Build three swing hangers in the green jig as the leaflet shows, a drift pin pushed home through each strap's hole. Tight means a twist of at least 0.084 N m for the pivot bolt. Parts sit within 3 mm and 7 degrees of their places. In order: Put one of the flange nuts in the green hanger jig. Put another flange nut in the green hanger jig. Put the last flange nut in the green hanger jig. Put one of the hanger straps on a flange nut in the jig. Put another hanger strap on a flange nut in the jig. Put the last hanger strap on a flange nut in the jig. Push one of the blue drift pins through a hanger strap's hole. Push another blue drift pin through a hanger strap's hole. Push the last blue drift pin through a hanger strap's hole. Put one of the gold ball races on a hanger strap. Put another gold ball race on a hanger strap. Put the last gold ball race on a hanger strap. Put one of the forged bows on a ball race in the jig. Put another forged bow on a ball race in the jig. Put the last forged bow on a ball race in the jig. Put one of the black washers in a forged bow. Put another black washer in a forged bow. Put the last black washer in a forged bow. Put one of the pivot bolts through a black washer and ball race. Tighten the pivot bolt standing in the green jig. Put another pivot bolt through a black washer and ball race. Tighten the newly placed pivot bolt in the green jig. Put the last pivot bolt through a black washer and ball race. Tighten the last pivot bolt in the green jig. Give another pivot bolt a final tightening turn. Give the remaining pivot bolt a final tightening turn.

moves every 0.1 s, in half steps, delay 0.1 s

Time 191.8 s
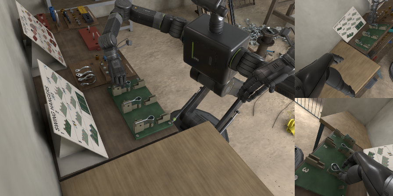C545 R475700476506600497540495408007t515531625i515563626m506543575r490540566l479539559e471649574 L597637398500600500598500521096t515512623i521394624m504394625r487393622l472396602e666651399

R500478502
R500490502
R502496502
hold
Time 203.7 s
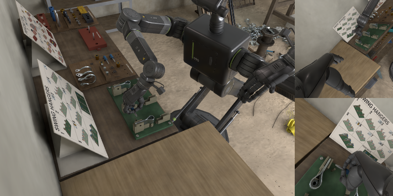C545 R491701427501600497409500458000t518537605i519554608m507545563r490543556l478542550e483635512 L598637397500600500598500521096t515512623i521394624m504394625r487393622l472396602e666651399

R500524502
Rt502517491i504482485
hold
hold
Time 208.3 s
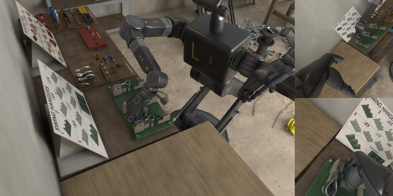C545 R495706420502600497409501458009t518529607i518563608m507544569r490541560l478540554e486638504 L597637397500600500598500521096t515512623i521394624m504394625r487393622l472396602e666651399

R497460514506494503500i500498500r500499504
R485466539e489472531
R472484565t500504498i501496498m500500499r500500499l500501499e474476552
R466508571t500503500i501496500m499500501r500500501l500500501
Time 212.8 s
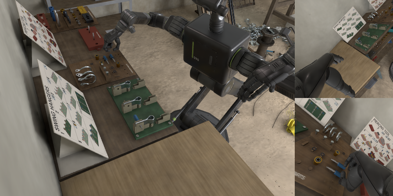C545 R453703550491599495411490455006t517532606i518562608m506544574r490540566l479539560e520688624 L598637398500600500598500521096t515512623i521394624m504394625r487393622l472396602e666651399

hold
hold
R500500496
hold
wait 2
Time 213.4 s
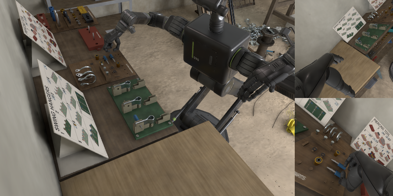C545 R453703550491599495411490455006t517532606i518562608m506544574r490540566l479539560e519687624 L598637398500600500598500521096t515512623i521394624m504394625r487393622l472396602e666651399

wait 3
R503520492
R507540485
R509548483e510508501
R505544488
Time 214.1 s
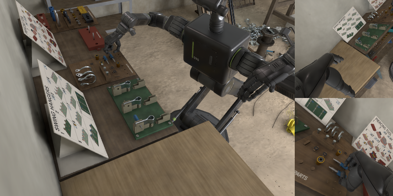C545 R454707548491599496411490455006t517532606i518562608m506544574r490540566l479539560e520687624 L598637398500600500598500521096t515512623i521394624m504394625r487393622l472396602e666651399

R503536492
R502528498
R500514500
hold
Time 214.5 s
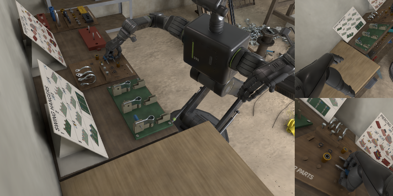C545 R455714547491599495411490455006t517532606i518562608m506544574r490540566l479539560e522688624 L598637398500600500598500521096t515512623i521394624m504394625r487393622l472396602e666651399

hold
Rt500503500i500498500
Rt500505500i500495500
hold
Ri500495500
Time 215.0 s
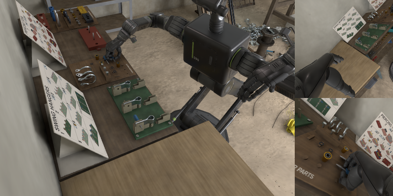C545 R455715547491599495411490455001t517535606i518560608m506543574r490540566l479539560e522688624 L598637398500600500598500521096t515512623i521394624m504394625r487393622l472396602e666651399

Ri501495500
Rt500501500i501495500
Rt500500499i500497499
Rt501508495i501491494m500500498r500500497l500500498
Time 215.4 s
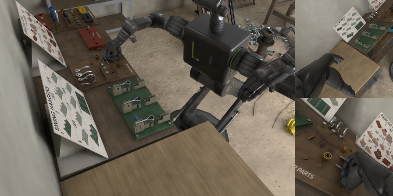C545 R455715547491599495411490455000t517536607i519556609m506543574r490540566l479539560e522688624 L598637398500600500598500521096t515512623i521394624m504394625r487393622l472396602e666651399

Rt502515490i503486489m500500497l501500497
Rt503517489i504484487m500500497r500500497
Rt503517489i504482487m500500497r500500497l501501497
Rt503517490i504482488m500500497r500500497
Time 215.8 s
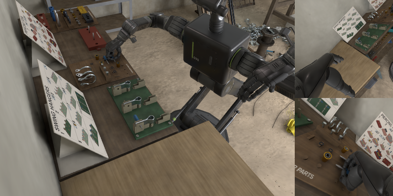C545 R455715547491599495411490455000t518538605i519555607m506544571r490540563l479539557e522688624 L597637398500600500598500521096t515512623i521394624m504394625r487393622l472396602e666651399

Rm500500497r500500497l500500498
Rm500500497r500500497l500500498
hold
R500500500i504482487m500500497r500501497l500501498
R500492498
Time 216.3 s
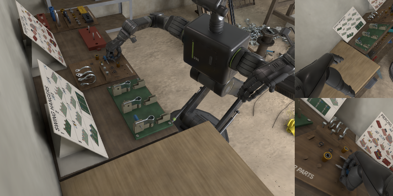C545 R455715547491599495411490455000t518538605i519554608m507544567r490540559l479540554e522688624 L598637398500600500598500521096t515512623i521394624m504394625r487393622l472396602e666651399

R500474498m500500497l500501498
R503458486500502500500e473490492
R507450463500502498500m500501498r500501499e448478484
R512450435
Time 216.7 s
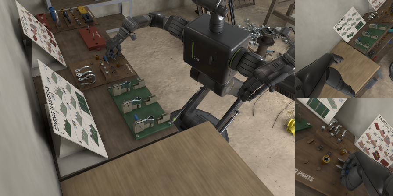C545 R455710545491599495411490456000t518538605i519554608m507544563r490541557l478541552e520687624 L598637398500600500598500521096t515512623i521394624m504394625r487393622l472396602e666651399

R518456410502500496500
R523464396502500496500r499501499l500501499
R524470387500500496500
R526478385500500496500
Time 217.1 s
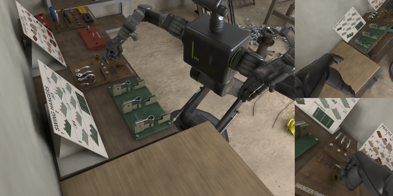C545 R459701527493600496410492456000t518538605i519554608m507545563r490542556l478542551e502673618 L597637398500600500598500521096t515512623i521394624m504394625r487393622l472396602e666651399

R528482385500500496500
R528486387500500496500
R528486387500500496500
R528490385
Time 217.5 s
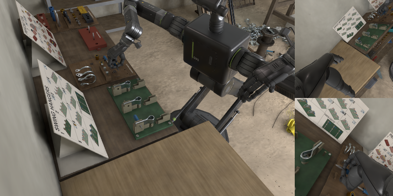C545 R465698503496600496410495456000t518538605i519554608m507545563r490543556l478542551e483650598 L597637398500600500598500521096t515512623i521394624m504394625r487393622l472396602e666651399

R528492385500500496500
R526494387e472446368
R526494387500502496500e483456369
R526498387e491468370
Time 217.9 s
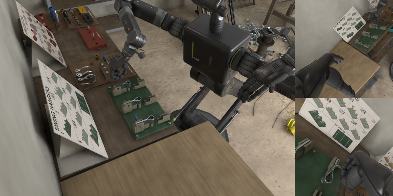C545 R471697480499600497410498457000t518538605i519554608m507545563r490543556l478542551e474636571 L597637398500600500598500521096t515512623i521394624m504394625r487393622l472396602e666651399

R527502391498500496500e499482378
R522510408498500496500e503492399
R517524436
R509534467
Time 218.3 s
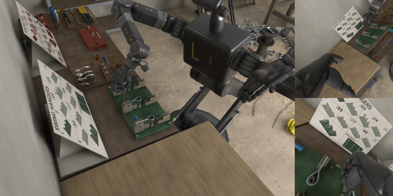C545 R476699458502600497409500458000t518538605i519554608m507545563r490543556l478542551e473632546 L597637397500600500598500521096t515512623i521394624m504394625r487393622l472396602e666651399

R503540490
R500532502
hold
hold
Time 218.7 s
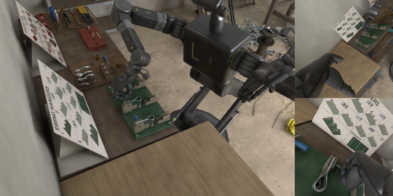C545 R477706456502600497409500458000t518538605i519554608m507545563r490543556l478542551e472635540 L597637398500600500598500521096t515512623i521394624m504394625r487393622l472396602e666651399

R500498502i504482486r500501500
hold
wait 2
R501498506
hold
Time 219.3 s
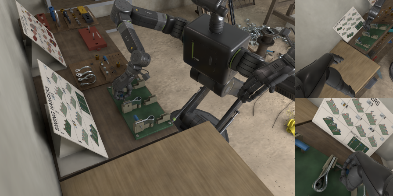C545 R477706456502600496409500458000t518538605i519554608m507545563r490543556l478542551e472636540 L597637397500600500598500521096t515512623i521394624m504394625r487393622l472396602e666651399

R501496506
hold
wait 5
R504498496502500500500
R507496489504500502500
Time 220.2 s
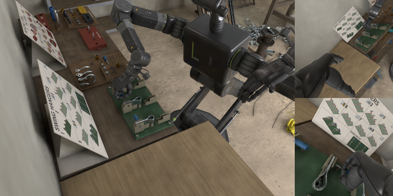C545 R477706456502600496409500458000t518538605i519554608m507545563r490543556l478542551e472636541 L597637398500600500598500521096t515512623i521394624m504394625r487393622l472396602e666651399

R509496487504500502500
R507496489
hold
R500498500500500500500
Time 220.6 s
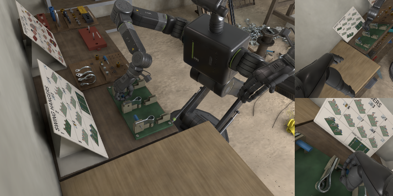C545 R478706454501600499409500458000t518538605i519554608m507545563r490543556l478542551e473635536 L597637397500600500598500521096t515512623i521394624m504394625r487393622l472396602e666651399

Rt502517491i504482485
hold
hold
R504496498502500502500t502514492i504483486
